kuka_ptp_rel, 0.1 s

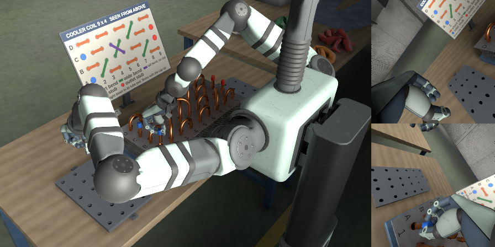R joints 127 -14 71 97 59 -2 5, 403 147 1055, -13 -4 -99, 93 33 -13, 10, tips 10 12 106, 18 33 98, 4 36 95, -8 28 56. L joints 151 75 46 114 69 3 -55, 468 379 1114, -1 1 -100, -100 1 1, 18, tips 13 -4 104, 16 -35 98, 4 -35 94, -8 -27 57. Torso joints 803. Base. Camera -284 782 1838, 51 -59 -63, -75 -66 0

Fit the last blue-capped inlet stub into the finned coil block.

R: PTP_REL {A1 -0.52, A2 0.02, A3 -0.19, A4 -0.17, A5 -0.40, A6 0.18, A7 -0.02}
R: GRIP(0.0)
L: GRIP(17.7)
